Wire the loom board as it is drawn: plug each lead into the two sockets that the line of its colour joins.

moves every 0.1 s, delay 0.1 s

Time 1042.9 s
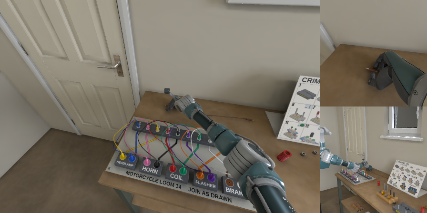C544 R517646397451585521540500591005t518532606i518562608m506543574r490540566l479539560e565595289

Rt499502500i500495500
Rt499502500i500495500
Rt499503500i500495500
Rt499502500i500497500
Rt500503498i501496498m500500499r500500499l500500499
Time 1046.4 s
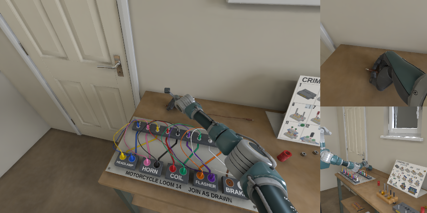C544 R517645397451585521540500591000t516535607i519554609m506545562r490543556l478542551e566594289

Rt500498500i499502500
Rt500497500i499503500
Rt500495501i499505500m500500501
Rt500494502i499507500m500499505r500498504l500499501
Rt501494501i499506499m500499506r500499504l501498505
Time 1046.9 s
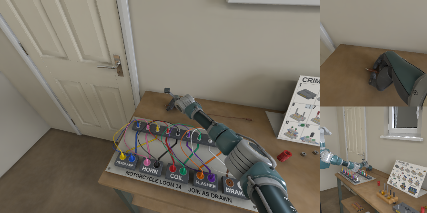C544 R517645397451585521540500591006t516531607i518559609m506545563r490543556l478542551e566594289

Rt502496499i500503499m500500506r500498507l500498504
Rm500500506l501498504
R499501499t501501499m500500505r500499505l500499505
R499502499t500504500m500499504r500500502
R499502499m500500502r500500502
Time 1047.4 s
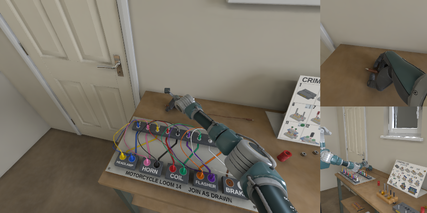C544 R517646397451585521540500591012t518527606i518563608m506544572r490540565l478539558e566594289

Rt499501500
Rt500504498i501495498m500500499r500500499l501501499
Rt500508497i501491496m500500497r500500497l501501497
Rt501511496i502489495
Rt501509497i502491497m500500497r500500497l501500497
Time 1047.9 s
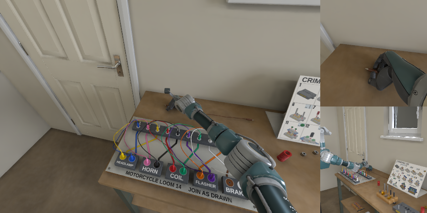C544 R517646397451585521540500591001t518534604i519557605m507544572r490540564l479540557e566594289

R498501498t500507498i501493498m500500497r500500497l500500498
Rt500508496i501492497m500500497l500500498
Rm500500497r500500497l500500498
Rt500508496i501491496m500500497l500501498
Rt501509496m500500497r500501497l500501498
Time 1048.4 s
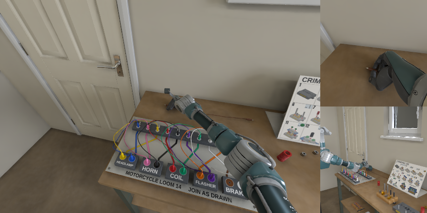C544 R517646397451585521540500591000t518536605i519556606m507544567r490540560l479540554e566594289

R499498499t501510496i502490495m500500497l500501498
R499493499i502489494r500501498
R499488499i502490495m500501498r500501498l500501499
R499483499t500505498i500493497l500501499
R499482498t500504498i498496497r500501499
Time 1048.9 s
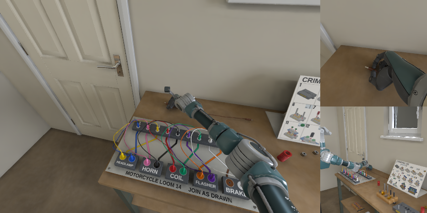C544 R517643397451585521540500591000t518536605i521555607m507544563r490541557l478541551e567594289

R499483498r500502499
R498489499
hold
R498498499
hold
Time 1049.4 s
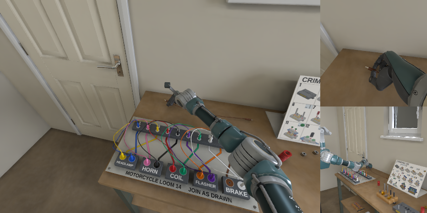C544 R517637397451585521541500591000t518536605i519556607m507545563r490543555l478542551e568592289

R499499499
hold
hold
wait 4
R498488499499497498500
R498476500499494496500
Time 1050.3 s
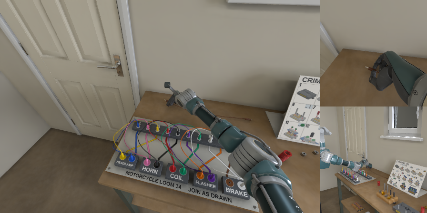C544 R517637396451585521540500592000t518536605i519556607m507545563r490543555l478542551e568592289

R497461500498490493500t500504499i501494497
R497453500497487491500t500503499i501495497
R496444500497485489500t500504499i501494497e498461514
R497443500498485489500t500504499i501495497e496459514
R500443498499484489500
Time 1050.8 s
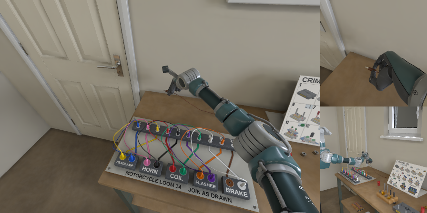C544 R516615397461592508521500598000t518536606i519555607m507545563r490543555l478542551e569579294

R505445495499484489500
R512447492499484488500
R518449490500484488500
R524452487501484488500
R528454485502484489500
